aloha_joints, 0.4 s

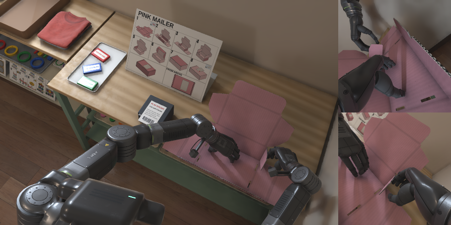R joints 36 15 6 68 43 -71 -33, 608 -268 806, 6 24 -97, 91 39 15, 31, tips 15 24 124, 21 69 125, 4 70 125, -13 71 122, -28 72 109. L joints 66 0 -81 41 94 -45 -65, 568 -84 757, 18 -1 -98, -3 100 -1, 83, tips 15 2 124, 21 -95 126, 4 -96 125, -12 -97 122, -27 -97 106. Torso joints 295. Base. Camera -14 -135 1924, 48 25 -84, 47 -88 1
[1.145, 0.001, -1.409, 0.717, 1.646, -0.794, -1.126, 0.86, 0.015, 0.002, 0.124, 0.021, -0.095, 0.126, 0.004, -0.096, 0.125, -0.012, -0.097, 0.122, -0.027, -0.097, 0.106, 0.636, 0.254, 0.104, 1.181, 0.752, -1.237, -0.582, 0.32, 0.015, 0.024, 0.124, 0.021, 0.069, 0.125, 0.004, 0.070, 0.125, -0.013, 0.071, 0.122, -0.028, 0.072, 0.109, 0.295, 0.000, 0.000, 0.000]

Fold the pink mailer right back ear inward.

[1.128, -0.015, -1.418, 0.682, 1.642, -0.794, -1.148, 0.71, 0.019, -0.007, 0.126, 0.023, -0.088, 0.126, 0.004, -0.095, 0.125, -0.013, -0.097, 0.122, -0.027, -0.097, 0.107, 0.565, 0.214, 0.157, 1.155, 1.006, -1.079, -0.906, 0.32, 0.015, 0.024, 0.124, 0.021, 0.069, 0.125, 0.004, 0.070, 0.125, -0.013, 0.070, 0.122, -0.028, 0.072, 0.109, 0.294, 0.000, 0.000, 0.000]
